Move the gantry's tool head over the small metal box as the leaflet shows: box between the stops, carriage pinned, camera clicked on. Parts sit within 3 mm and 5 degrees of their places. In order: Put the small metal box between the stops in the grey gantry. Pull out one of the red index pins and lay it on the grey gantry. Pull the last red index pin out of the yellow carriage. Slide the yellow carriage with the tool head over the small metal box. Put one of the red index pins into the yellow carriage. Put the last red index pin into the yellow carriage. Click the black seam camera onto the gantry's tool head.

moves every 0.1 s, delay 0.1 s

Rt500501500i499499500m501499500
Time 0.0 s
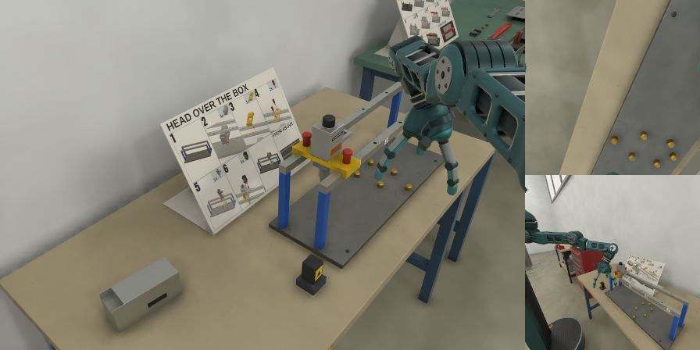C536 R583642449500600500437500578148t500416653i573542653m427542653e574565400

Rt500500499i495497501m505497501
Ri485491505m515491505
Rt500501499i485491504m515491504
Rt500503500i485492503m515492503
Rt500504500i490494501m510494501
Rt500505501i492495500m508495500
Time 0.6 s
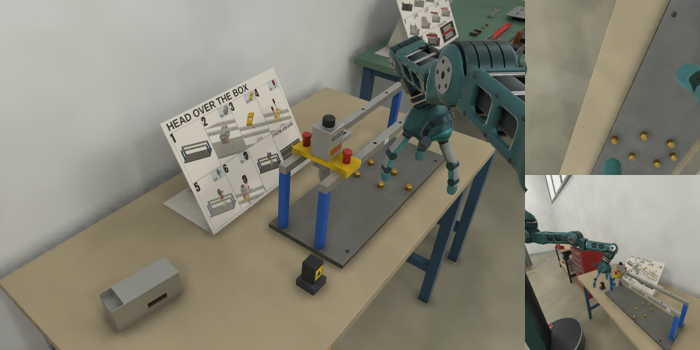C536 R583642449500600500437500578122t500419652i555532657m445532657e574565400

Rt500507501i494496500m506496500
Rt500506500i494497499m506497499
Rt500504500i495497499m505497499
Ri496497499m504497499
Ri496497498m504497498
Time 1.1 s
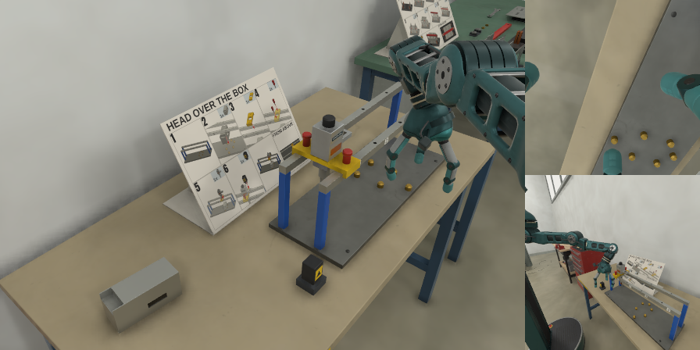C536 R583642449500600500437500578101t500427652i545526656m455526656e574565400

Rt500499500i496498498m504498498
Ri496498498m504498498
R500502509504500500500t500498500i495497498m505497498
R499505524511500501500
R499505527512497500500e499522496
R499501521509492498500e497523496
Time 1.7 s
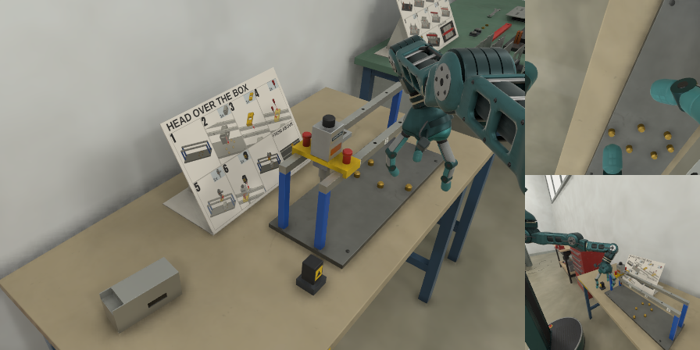C536 R583643456499600509437492577091t500425652i537522653m463522653e574572399

R498495511503485496500e493518496
R497490501496478493500e489510495
R497487495491473490500
R496485494489471489500
R496484494488470490500
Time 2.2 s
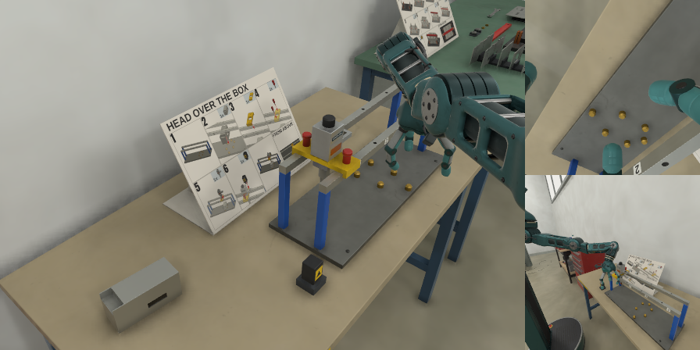C536 R582639458507600506413503550091t500424652i537521653m463521653e568577398

R496485492487471490500
R497484491486472491500
R496483491485472491500
R496483492484473492500
R495484491483473492500
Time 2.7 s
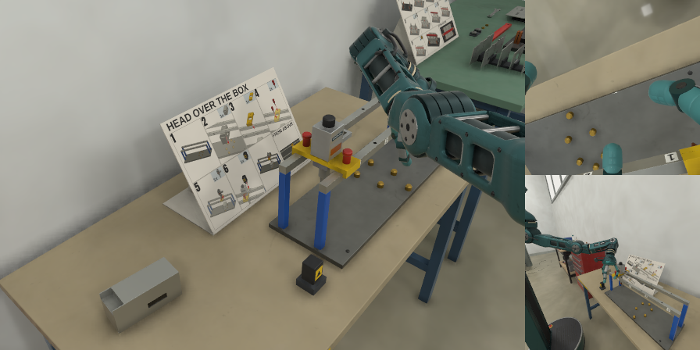C536 R580630454524596489403524496091t500424652i537521653m463521653e561584394

R496483491483474493500
R496484490482474493500
R496483491481475494500
R496484490481477494500
R497487492485481495500
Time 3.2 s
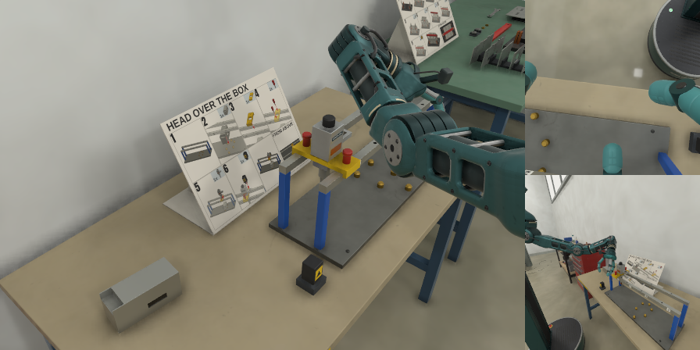C536 R579621449543586475420524445091t500424652i537521653m463521653e556590391

R498491494490487497500
R500495497494493498500
hold
R500500500
R499500500500500500500
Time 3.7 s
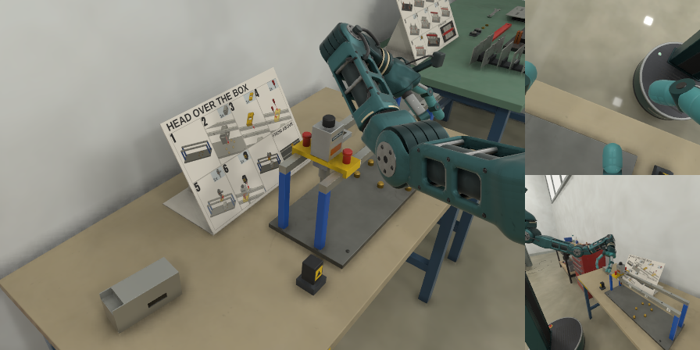C536 R578618447552581471431519430091t500424652i537521653m463521653e555592390

hold
R500500500 B501500503
B504500510
B507500521
R498500501 B511500533
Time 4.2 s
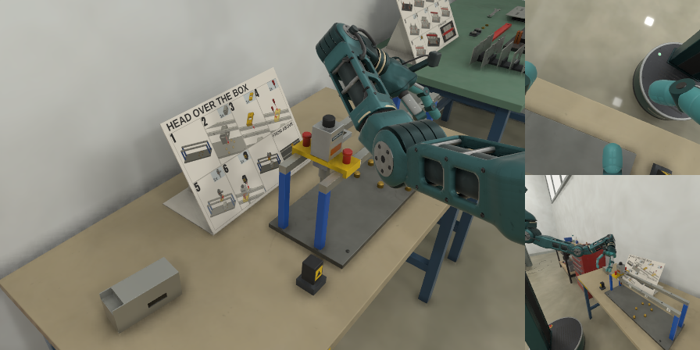C536 R574618447552581473433519428091t500424652i537521653m463521653e551592390

B514501543
R497500500 B517501552
B520501560
R499500499 B523501566
R499500499500499500500 B525502573
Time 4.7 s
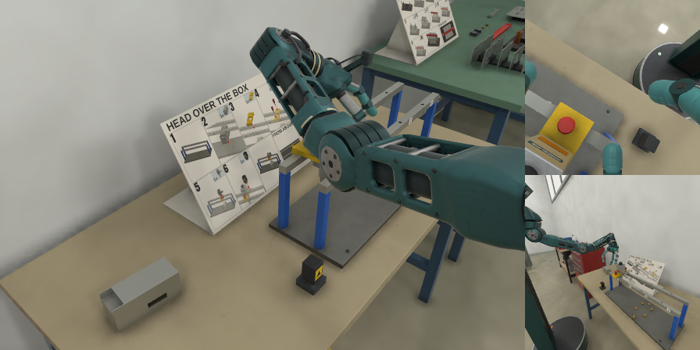C536 R538618448557581484449519416091t500424652i537521653m463521653e528592387

B526502578
R498500500 B527502580
B528502581
B528502582
B527502582
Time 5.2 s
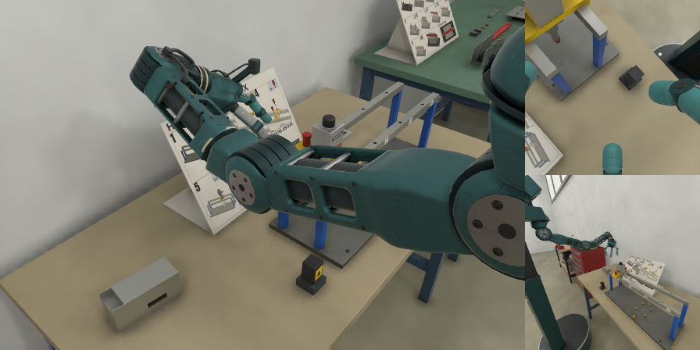C536 R486618436559581501476519405091t500424652i537521653m463521653e494592375

B526502579
B525502574
B524502568
B521502562
R501500500 B518501553
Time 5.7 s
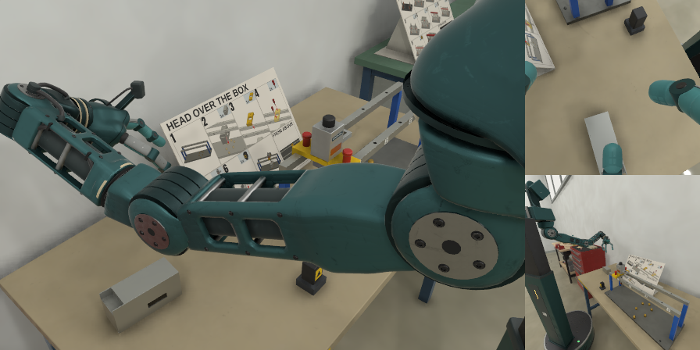C536 R444618412557581517502519402091t500424652i537521653m463521653e468592356

B516501545
B513501535
B509501526
R501500501 B504501515
R502499502500501500500
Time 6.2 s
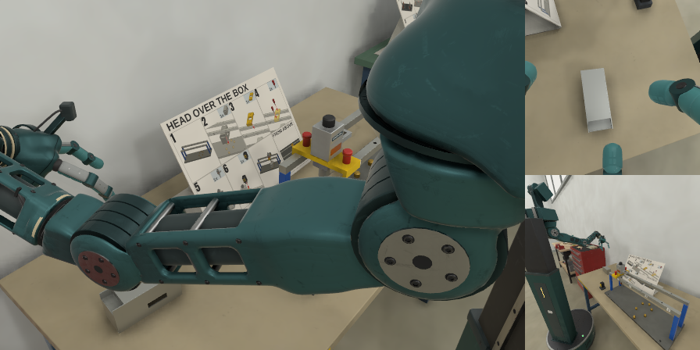C536 R428618398554581524514519403091t500424652i537521653m463521653e459592345

R503499502
hold
hold
hold
R498507498500497499500
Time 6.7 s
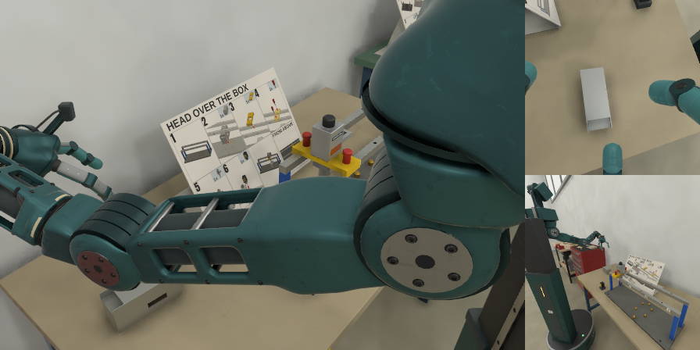C536 R428618399555581523513519403091t500424652i537521653m463521653e459592345

R497515496499494497500
R494528493498488495500
R492539490497483493500
R491547487497481491500
R491549486496480491500
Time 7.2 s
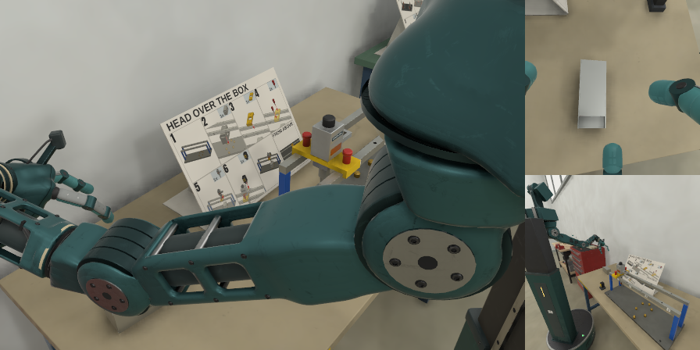C536 R425634395556576533537512408091t500424652i537521653m463521653e461600340

R493548487496479491500
R495544487496481492500
R497533490497485494500
R497521494498490496500
R498511497
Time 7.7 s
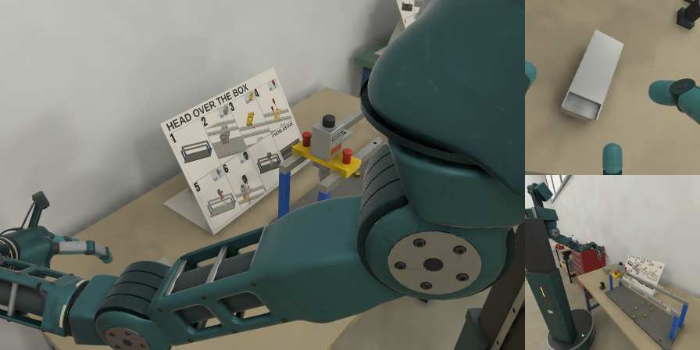C536 R422653390555571545563500422091t500424652i537521653m463521653e466609334

R499504499500499500500
R500500500
hold
hold
hold
R500505500e500505500
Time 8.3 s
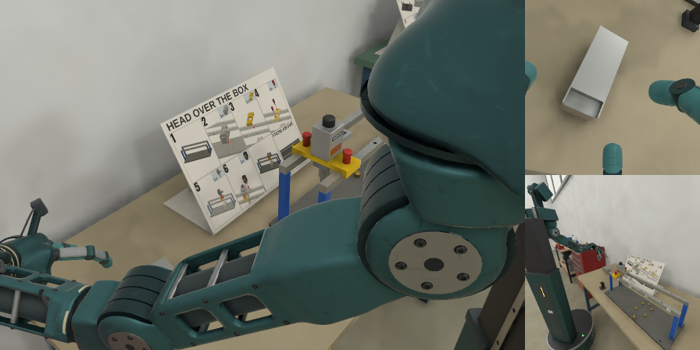C536 R422654389554571545564500423091t500424652i537521653m463521653e466609334

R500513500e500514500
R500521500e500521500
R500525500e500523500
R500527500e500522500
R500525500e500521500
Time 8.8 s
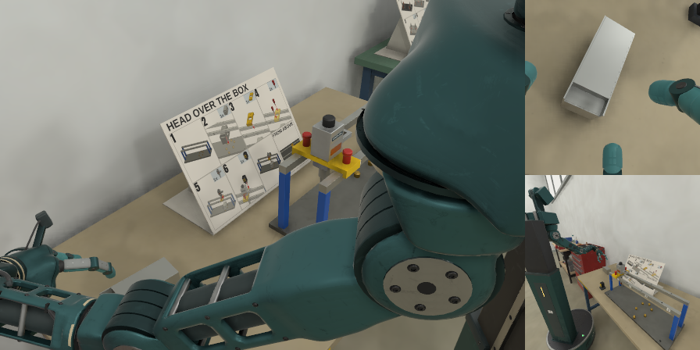C536 R422664389555571545564500423091t500424652i537521653m463521653e466619334

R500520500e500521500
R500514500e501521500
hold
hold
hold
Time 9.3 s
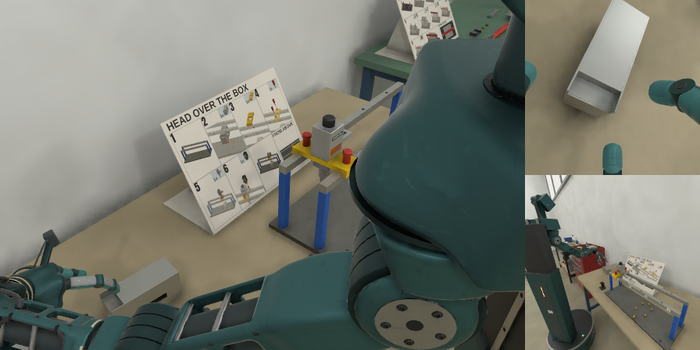C536 R422671389554571545564500423091t500424652i537521653m463521653e466627334

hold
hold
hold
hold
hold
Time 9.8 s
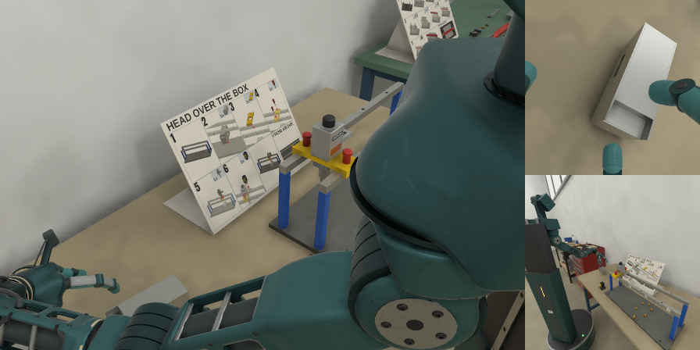C536 R422671389554571545564500423091t500424652i537521653m463521653e466626334

hold
R503499496
R507499490
R513499480
R519498473
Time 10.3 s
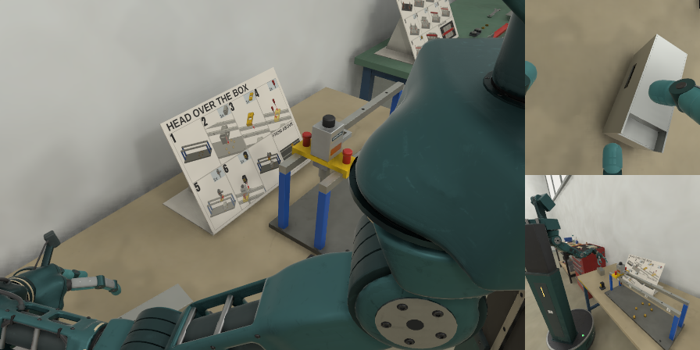C536 R424671387554571545564500423091t500424652i537521653m463521653e469631331

R523499471
R523502473500501499500
R521510483
R518518495
R516524504
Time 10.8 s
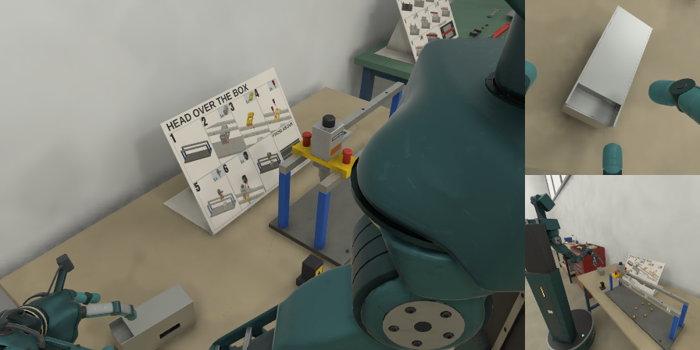C536 R435673374555571545564500423091t500424652i537521653m463521653e480642325

R514527509
R511524510
R509519508
R506513505
R504509503
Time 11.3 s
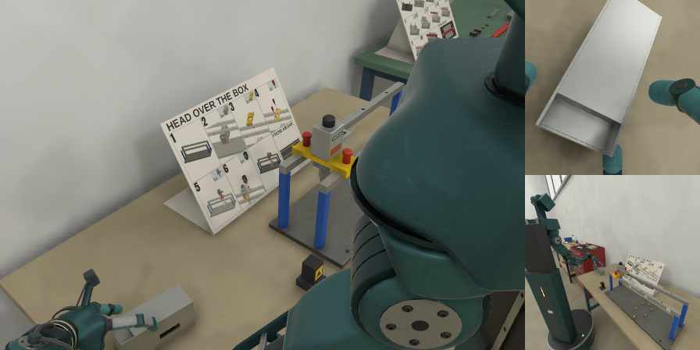C536 R441685378555570545563500423091t500424652i537521653m463521653e486646326

hold
hold
hold
Rt500522502i492495501m508495501
Rt500525503
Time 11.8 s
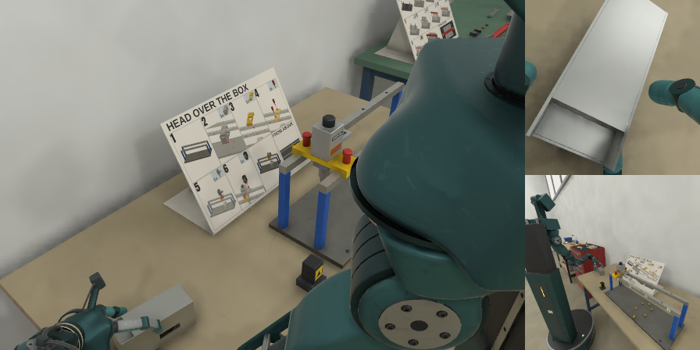C536 R442686378555570545563500423085t500430653i535520653m465520653e486646326

Rt500525501i491495500m509495500
Rt500525498i490494499m510494499
Rt500525497i490494499m510494499
Rt500525496
Rt500525496
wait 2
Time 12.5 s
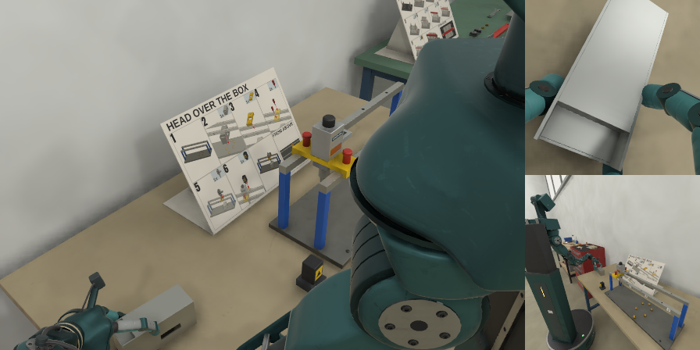C536 R442686378555570545563500423063t500448655i529517655m471517655e486646326

R501496500
R501490500500501501500
R500483503500504502500
R499478506500508503500
R499479512499515506500
R499485518499523508500
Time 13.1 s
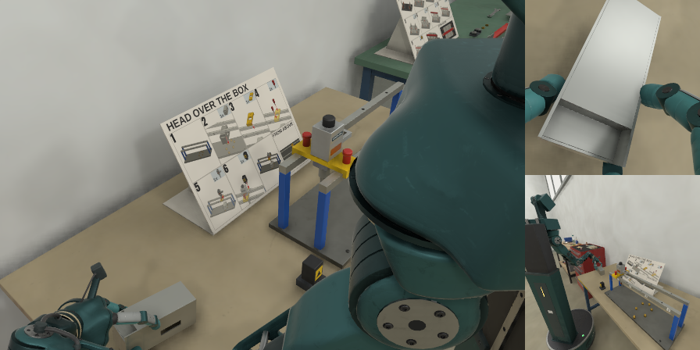C536 R442680380556573539557501418063t500448655i529517655m471517655e483643329

R500489523499528510500
R500490526500531511500
R501489527501532511500
R501488526501532511500
R502488526501532511500
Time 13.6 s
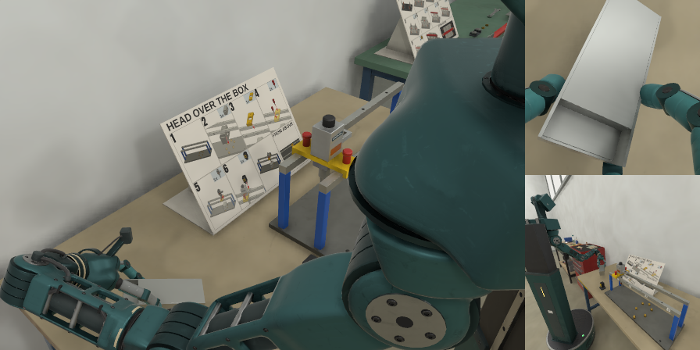C536 R442675392553584508506506400063t500448655i529517655m471517655e473629345

R503488526501532511500
R503489525501532511500
R503489524500532511500
R504489523500532511500
R505489522500532511500
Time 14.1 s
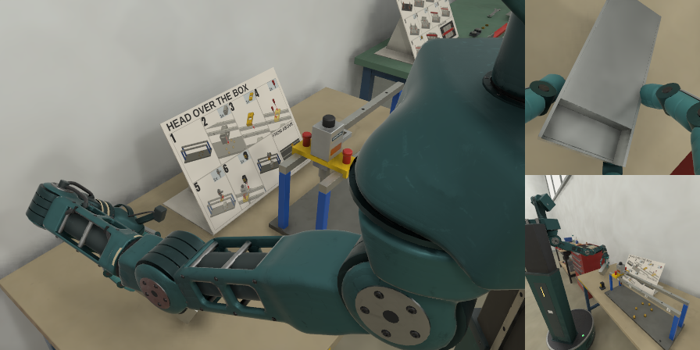C536 R443671404530594483448501415063t500448655i529517655m471517655e471613363

R505490521500533510500
R505491520499533510500
R505492519499533510500
R505494518499533510500
R504494517498533510500
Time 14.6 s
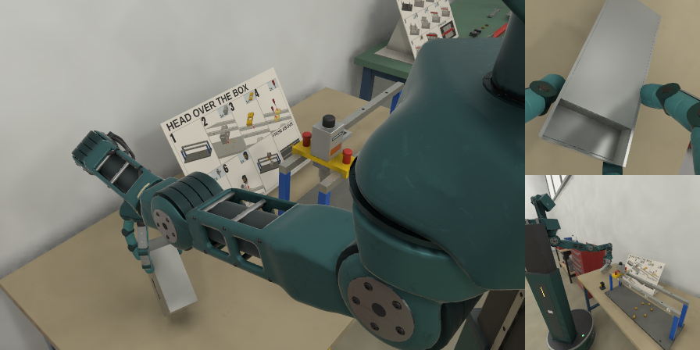C536 R445667415497596473410486459063t500448655i529517655m471517655e477602377

R504495517497533510500
R503495518496534510500
R502496518496534509500
R501496519495535509500
R501495519494535509500
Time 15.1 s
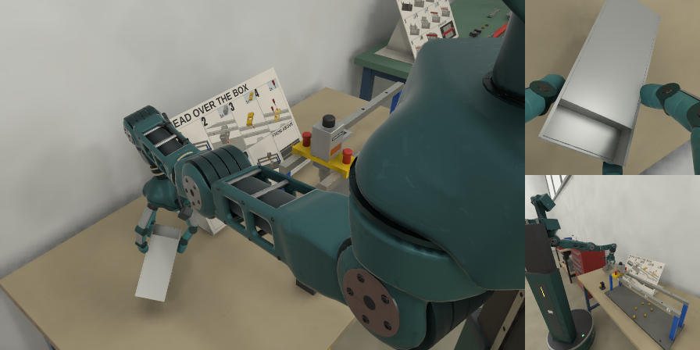C536 R445666425465592481407468520063t500448655i529517655m471517655e487598386

R501493520493535510500
R501492520491536510500
R501489522490536510500
R502485523488537510500
R503482523486537511500
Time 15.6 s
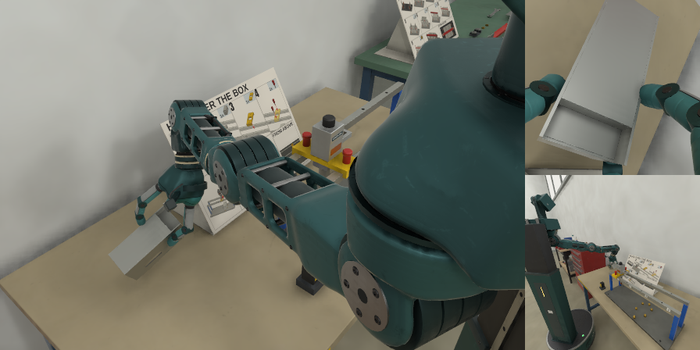C536 R444662437443582500446462575063t500448655i529517655m471517655e498599391

R505478524485537511500
R509472526484537512500
R514465527483536513500
R521459526484533512500
R526454522486530511500
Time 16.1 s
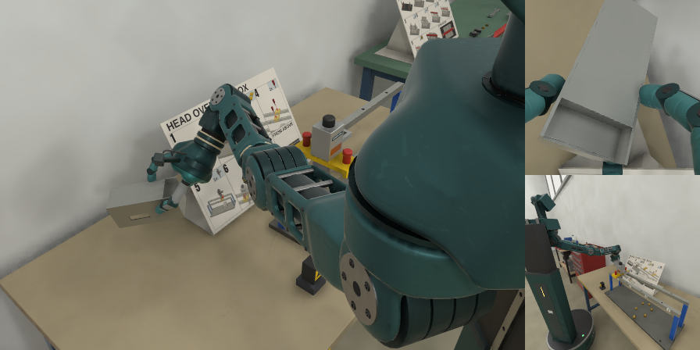C536 R449649451435573521513484598063t500448655i529517655m471517655e510607393

R531452517489526509500
R534452512492523507500
R537452508495521505500
R539454506497520504500
R540456506498520503500
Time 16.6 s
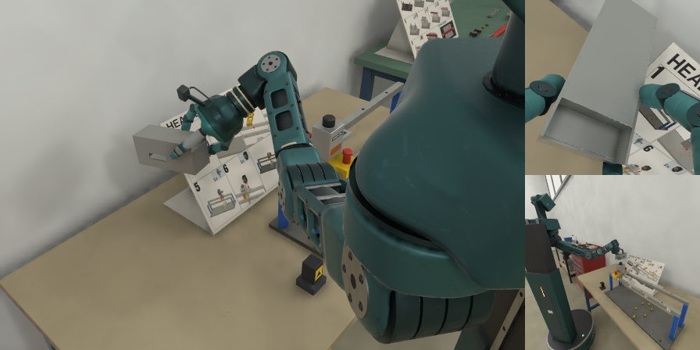C536 R467624459440570539556502583063t500448655i529517655m471517655e521613393

R541457506499521501500
R542458509500522500500
R543460511501522499500
R542463513501522499500
R539466513502520499500
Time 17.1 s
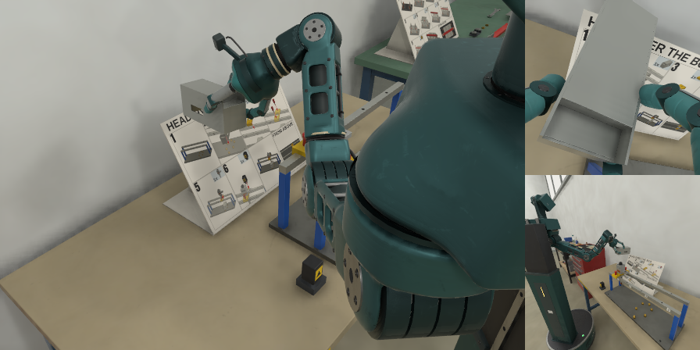C536 R489604464460571558583502555063t500448655i529517655m471517655e530609395

R529474509502515500500
R518482505502510500500
R508490502
R503495500501502501500
hold
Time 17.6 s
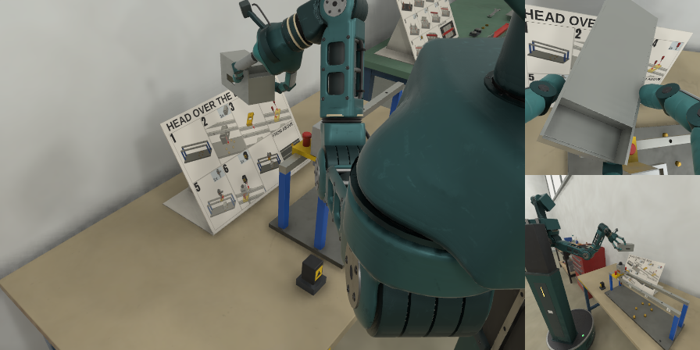C536 R501594468473571565593500537063t500448655i529517655m471517655e532606397

R500499499501500501500
R500498499
B500500507
B500500519
B501500534
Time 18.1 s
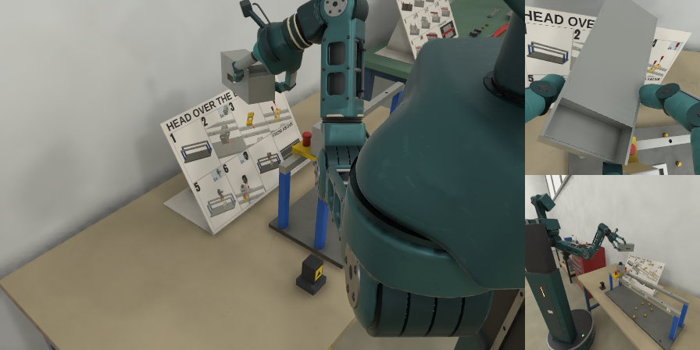C536 R499594468473571565592501538063t500448655i529517655m471517655e531606396

R498498498 B501500547
B500500557
B499500566
R501498498 B499500573
B499500577
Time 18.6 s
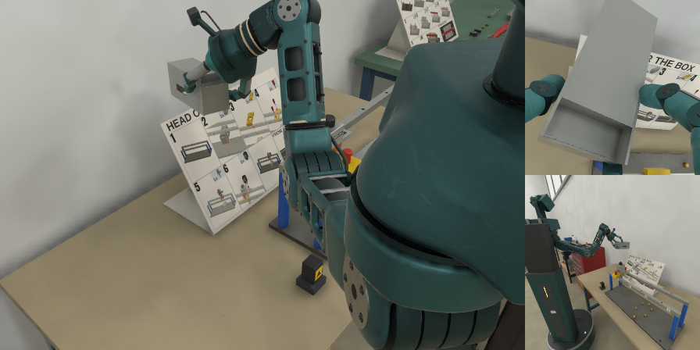C536 R470594455460571559583501556063t500448655i529517655m471517655e514606390

B499500577
R500498498 B499500576
B499500571
B499500563
B499500554
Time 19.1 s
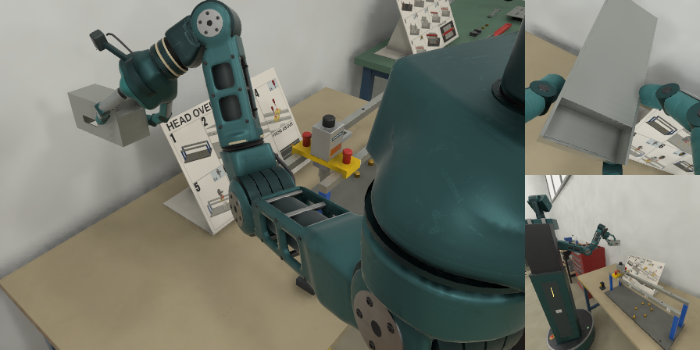C536 R436594427446571546565501576063t500448655i529517655m471517655e496606377

B499500543
R502497501 B499500529
R502498501 B499500515
R503498502 B497500504
B493500500
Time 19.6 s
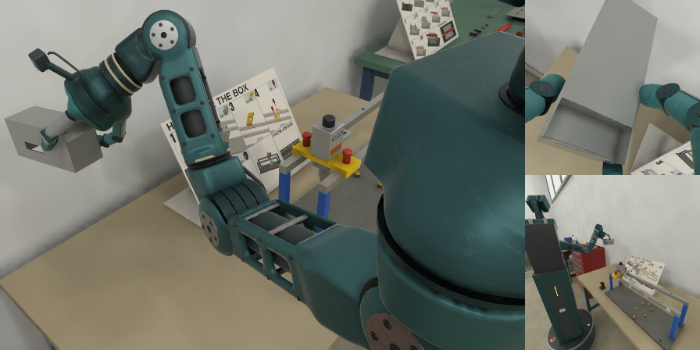C536 R424594413441571539556500583063t500448655i529517655m471517655e491606372

B487500500
B480500503
R503497500500500502500 B473500505
B466500507
B460500508
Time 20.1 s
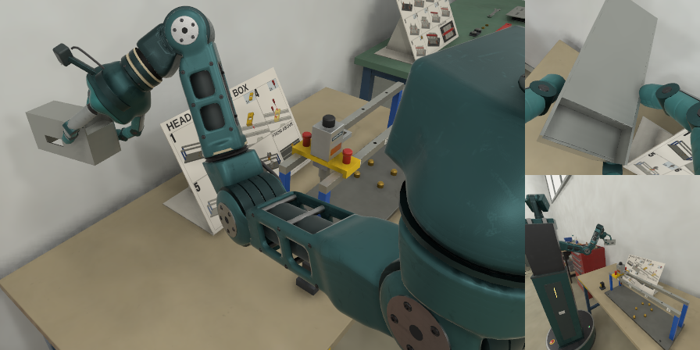C536 R434594421441570540557501582063t500448655i529517655m471517655e502606380

B455499509
B450499509
B445499508
B441498506
B437498506
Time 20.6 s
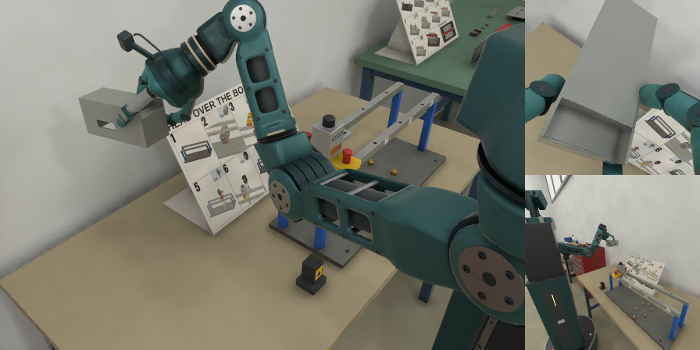C536 R454594434441570540557501582063t500448655i529517655m471517655e523606394

B433498503
B429498501
B427498501
B426499500
B426499499
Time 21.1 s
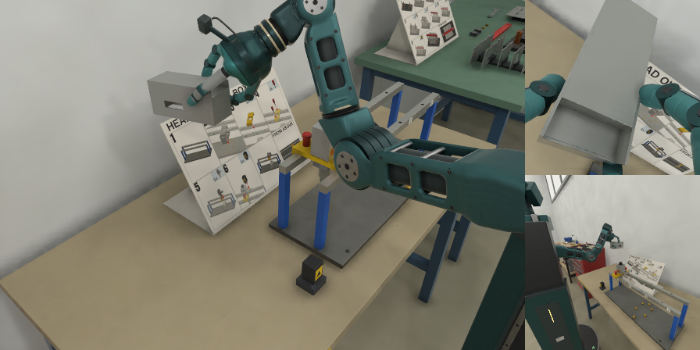C536 R483594454440570539555501583063t500448655i529517655m471517655e553606415

B424499499
B424499499
B425499498
B427499498
B429499498
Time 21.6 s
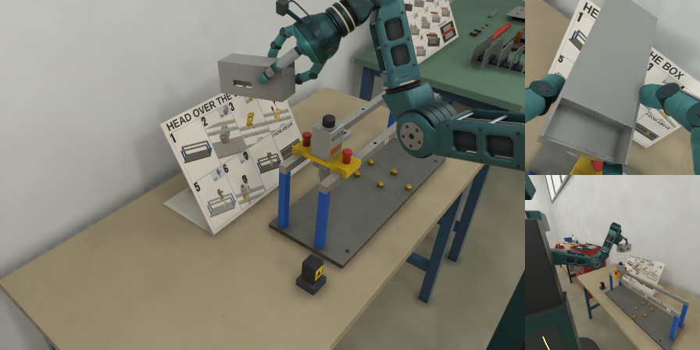C536 R515594477440570539555501583063t500448655i529517655m471517655e585606438

B432499498
B435500498
B438500498
B443500499
B448499501
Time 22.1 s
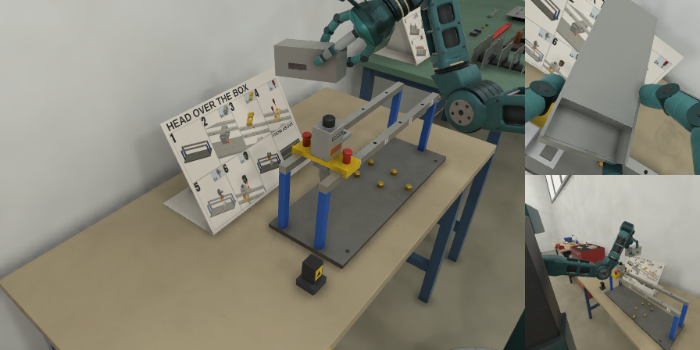C536 R544594498440570539555501583063t500448655i529517655m471517655e613606458

B452499500
B458500499
B464500498
B470500499
B477500500
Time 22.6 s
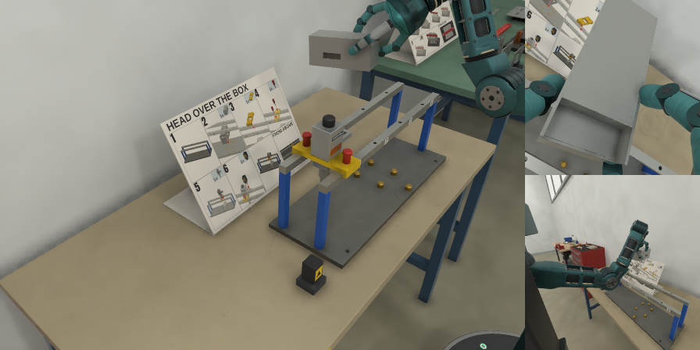C536 R562594511440570539555501583063t500448655i529517655m471517655e630606470

B484500500
B490500501
hold
hold
hold
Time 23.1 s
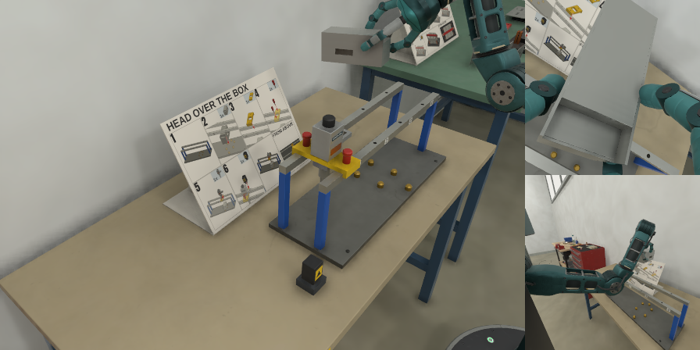C536 R568594515440570539556501583063t500448655i529517655m471517655e634606473

hold
hold
hold
R507503498500502501500
R513510496500504501500
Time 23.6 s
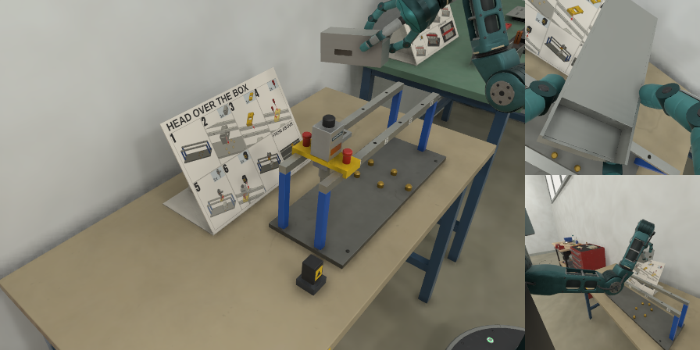C536 R567594514440570539556501583063t500448655i529517655m471517655e634607473

R523519493500508501500
R532526489501511501500
R539530486501512501500
R541531486500512502500
R542531486500511502500
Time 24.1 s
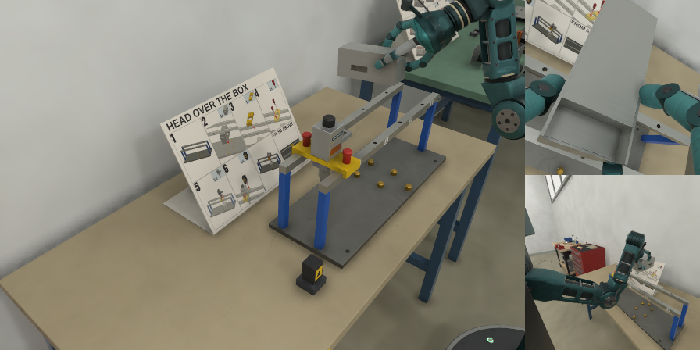C536 R582607509447569549569501573063t500448655i529517655m471517655e643627465

R543530485501510502500
R544528484501509503500
R545527483501508503500
R545525483501506503500
R545524482501504503500
